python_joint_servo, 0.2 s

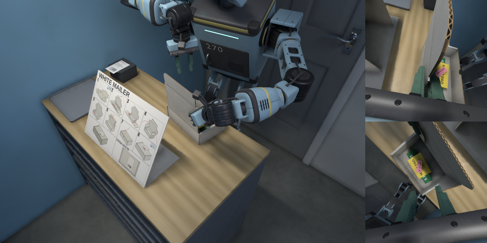R joints 147 20 -98 98 118 -82 30, 452 -19 277, 3 13 -99, 72 -69 -7, 38. L joints 113 30 -87 66 -41 81 -77, 559 84 169, -35 -72 -60, -92 37 9, 8. Torso joints 404. Base. Camera 1184 434 836, -60 -38 -71, -53 85 -2
right.servo_j([2.562, 0.343, -1.704, 1.704, 2.067, -1.430, 0.520])
right.gripper.move(0.038)
left.servo_j([1.979, 0.522, -1.524, 1.159, -0.712, 1.420, -1.351])
left.gripper.move(0.008)
torso.move(0.404)
base.move(0.000, 0.000, 0.000)

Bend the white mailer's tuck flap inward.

right.servo_j([2.510, 0.243, -1.655, 1.418, 2.077, -1.546, 0.150])
left.servo_j([1.979, 0.521, -1.530, 1.162, -0.719, 1.417, -1.347])
left.gripper.move(0.007)
